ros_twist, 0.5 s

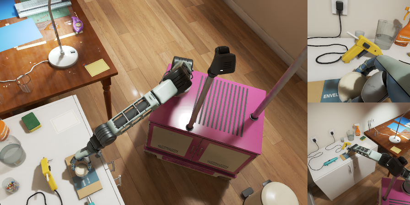R 561 752 67, -13 52 -84, 97 25 1, 55, tips 13 5 105, 20 73 106, 5 73 105, -9 34 53, -18 33 48. Camera 210 1075 1296, 9 -54 -84, -95 -29 8

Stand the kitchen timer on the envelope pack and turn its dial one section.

twist: {linear: {x: -0.001, y: 0.000, z: -0.015}, angular: {x: 0.01, y: 0.00, z: -0.09}}
gripper: {position: 0.040}
thumb: {thumb_x: -0.001, thumb_y: 0.002, thumb_z: -0.002}
index: {index_x: -0.001, index_y: 0.000, index_z: 0.000}
middle: {middle_x: -0.001, middle_y: 0.000, middle_z: -0.001}
ring: {ring_x: 0.000, ring_y: -0.001, ring_z: -0.006}
little: {little_x: -0.001, little_y: 0.000, little_z: -0.005}
